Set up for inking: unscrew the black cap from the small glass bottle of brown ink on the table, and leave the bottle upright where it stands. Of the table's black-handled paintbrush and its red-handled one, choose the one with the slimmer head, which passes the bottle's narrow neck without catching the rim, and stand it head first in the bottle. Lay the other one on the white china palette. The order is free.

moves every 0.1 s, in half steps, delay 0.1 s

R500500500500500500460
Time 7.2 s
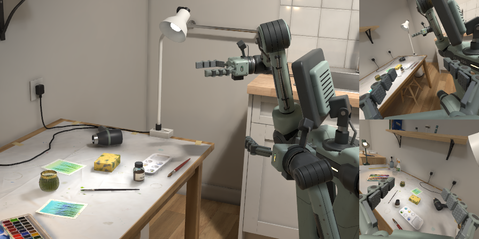C517 R521595706402507479479500598116e571555642 L560606560483507598598505517116e601682494

R496512495495504494460
R486532489490508485460
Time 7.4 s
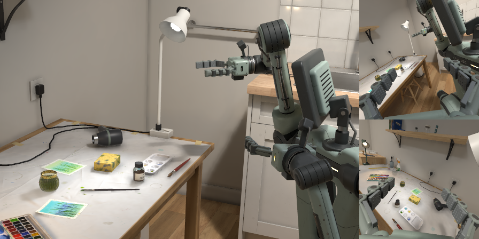C517 R521596706402508480480502598116e570555641 L560606560483507598598505517116e601682494

R480548485483514475500
R479554484475520466500
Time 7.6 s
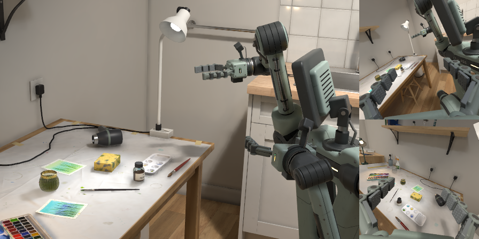C517 R518601704403516484486509599113e566558636 L560606560483507598598505517116e601681494

R481554484472526460460
R482552486472530460460
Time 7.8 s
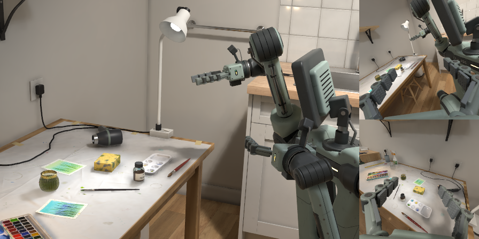C517 R516607702405529491498522598090e561562628 L560606560483507598598505517116e601681494

R483550488472532460460
R486550489473534462460e446574428
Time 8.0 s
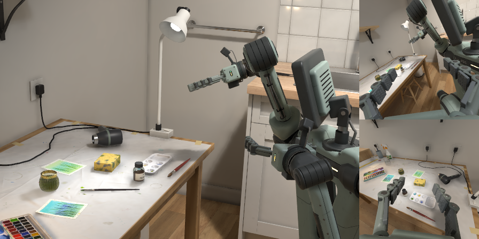C517 R515612701408540497510529595068e559566624 L560606560483507598598505517116e601681494

R486550489476538465468e418602435
R484552490476540465500e403622446
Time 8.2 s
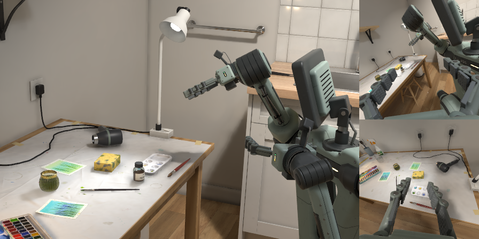C517 R513618700417555507532537588032e548580612 L560606560483507598598505517116e601681494

R484550490477542466500e418624459
R487552491479544470500e437622466
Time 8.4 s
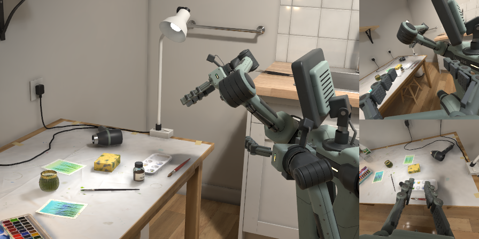C517 R511624699427567514550538578029e539594608 L560607560483507598598505517116e601681494

R489552490483546473500e455616471
R489552492483548473500e460616481
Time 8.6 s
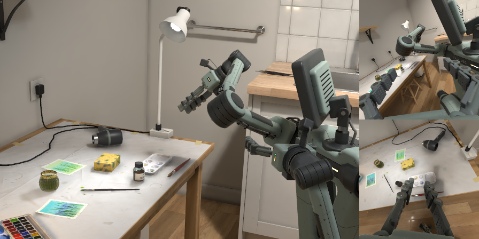C517 R510630698438575522567537565029e533607604 L560606560483507598598505517116e601681494

R490550494485550474500e472606487
R490552494488550475500e483594488
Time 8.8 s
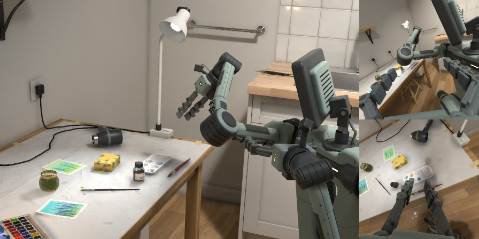C517 R509634697447581526578534552029e531613603 L560607560483507598598505517116e601681494

R493550495493550477500e479604503
R493550495496552478500e486598507
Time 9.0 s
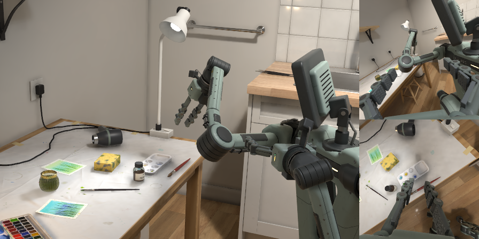C517 R508641696465587534592525531029e528631602 L560606560483507598598505517116e601681494

R492552497497554479500e495584503
R494552496499554480500e498572505
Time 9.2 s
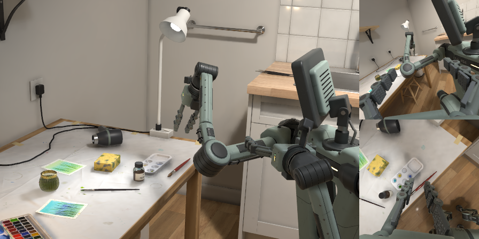C517 R507645696476590537597519516029e527636602 L560607560483507598598505517116e601681494

R496552497504552480500e503566505
R496554497507552481500
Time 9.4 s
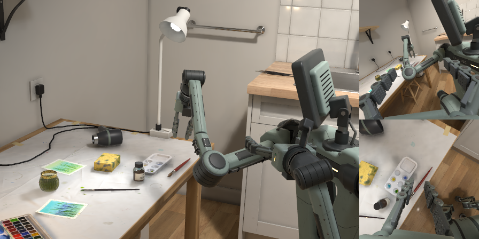C517 R507653695495590542599509491029e527648603 L560606560483507598598505517116e601681494

R498566501509550482500
R498584505508544485500
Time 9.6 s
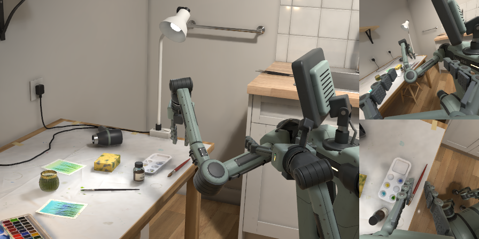C517 R507660695511589545596503472029e528655605 L560607560483507598598505517116e601681494

R499578507506530490500
R501560506
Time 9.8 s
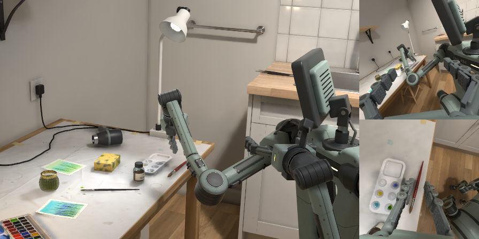C517 R506669696520587546591500460029e529663606 L560607560483507598598505517116e601681494

R502536504
hold
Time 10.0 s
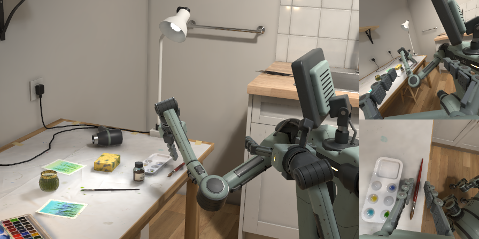C517 R507673697521586546591500459029e530664606 L560606560483507598598505517116e601681494

hold
R500500500500500500500
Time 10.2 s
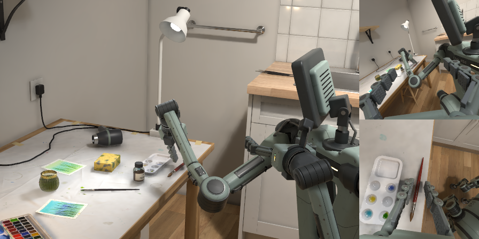C517 R507673697520587546591500459029e530665606 L560606560483507598598505517116e601681494

hold
hold
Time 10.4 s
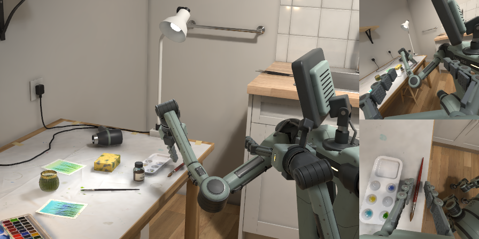C517 R507674697521587546591500459029e530665606 L560606560483507598598505517116e601681494

R500504500
R500510500
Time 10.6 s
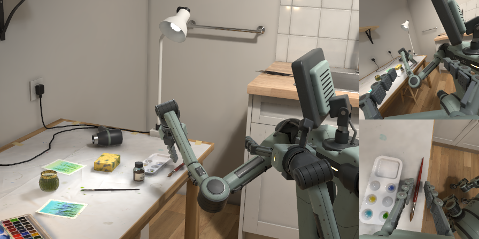C517 R507674697521587546591500459029e530665606 L560606560483507598598505517116e601681494

R500512500
R500512500
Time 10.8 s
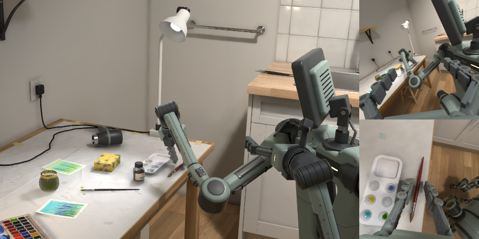C517 R507675697521586546591500459029e531666606 L560606560483507598598505517116e601681494

R500510500
R498510501
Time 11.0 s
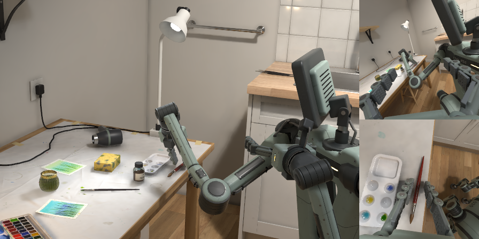C517 R507676697521586546591500459029e531667606 L560606560483507598598505517116e601681494

R498512501
R500512500
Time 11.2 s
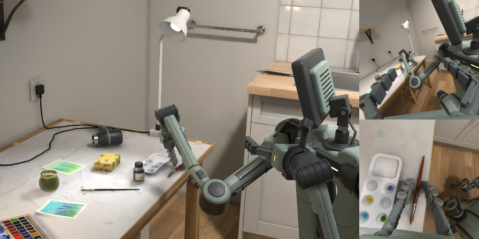C517 R506677697521587546591500459029e531667606 L560606560483507598598505517116e601681494

R502510499
R499510498
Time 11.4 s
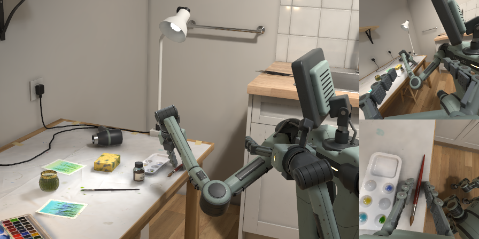C517 R506678697520586546591500459029e532668606 L560606560483507598598505517116e601681494

R500500500
hold
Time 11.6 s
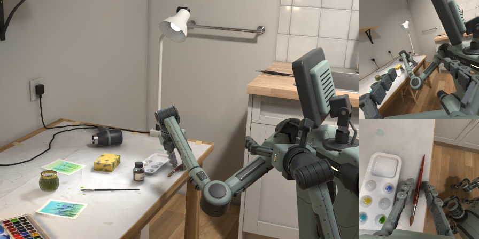C517 R507678697521586546591500459029e532668606 L560606560483507598598505517116e601681494

hold
hold
hold
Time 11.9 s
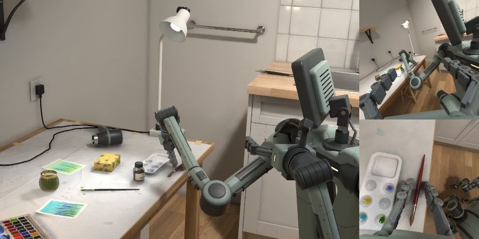C517 R507678697521587546591500459029e532668606 L560606560483507598598505517116e601681494

hold
R500500500500500500471
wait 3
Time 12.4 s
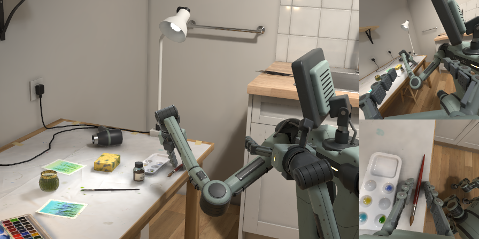C517 R507678697521587546591500459027e532668606 L560606560483507598598505517116e601681494

hold
hold
